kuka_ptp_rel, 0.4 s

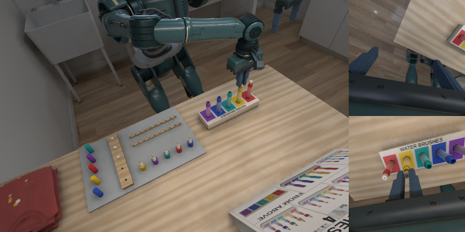R joints 103 8 -107 76 -74 79 -103, 499 3 140, 0 0 -100, -23 -97 0, 10. L joints 104 55 -88 98 -80 102 -135, 463 278 244, 0 0 -100, 0 -100 0, 110. Torso joints 364. Base. Camera 829 -492 640, -57 32 -75, 62 77 -14

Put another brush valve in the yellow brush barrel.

R: PTP_REL {A1 -0.91, A2 -0.16, A3 -0.46, A4 -0.11, A5 -0.66, A6 -0.82, A7 0.09}
R: GRIP(0.2)
